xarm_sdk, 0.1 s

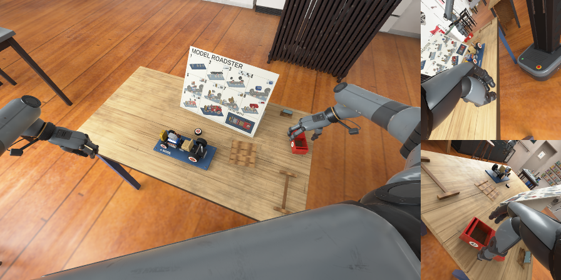R 459 -511 61, -2 1 -100, 29 96 0, 82, tips 17 -3 124, 28 95 125, 6 96 125, -13 40 67. L 547 387 104, -1 1 -100, 17 98 0, 11, tips 17 -41 123, 25 -68 125, 6 -68 125, -14 -43 56. Base. Head -13 58. Camera 117 -15 736, 52 -12 -85, -22 -98 0
right.set_servo_cartesian([458.8, -510.6, 60.7, 179.9, -1.0, 163.1])
right.set_gripper_position(726)
right.move_thumb(16.8, -2.5, 123.8)
right.move_index(28.0, 95.5, 125.0)
right.move_middle(5.6, 96.4, 125.0)
right.move_ring(-13.1, 40.4, 66.8)
left.set_servo_cartesian([547.5, 387.1, 104.1, 179.7, -0.4, 170.0])
left.set_gripper_position(95)
left.move_thumb(16.9, -40.9, 122.6)
left.move_index(25.4, -68.0, 124.5)
left.move_middle(5.6, -68.2, 124.9)
left.move_ring(-13.5, -42.6, 56.3)
base.move(0.0, 0.0, 0.0)
head.move(-12.6, 57.7)

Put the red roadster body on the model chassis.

right.set_servo_cartesian([458.9, -510.7, 38.5, 180.2, -1.1, 163.2])
right.set_gripper_position(667)
right.move_thumb(16.8, 1.5, 123.8)
right.move_index(28.0, 91.5, 125.0)
right.move_middle(5.6, 92.4, 125.0)
right.move_ring(-13.1, 40.4, 66.9)
left.set_servo_cartesian([547.8, 387.4, 103.8, 179.7, -0.4, 170.1])
left.set_gripper_position(93)
left.move_thumb(16.8, -40.8, 122.6)
left.move_index(25.7, -67.3, 125.0)
left.move_ring(-13.4, -42.2, 56.3)
head.move(-12.4, 57.6)
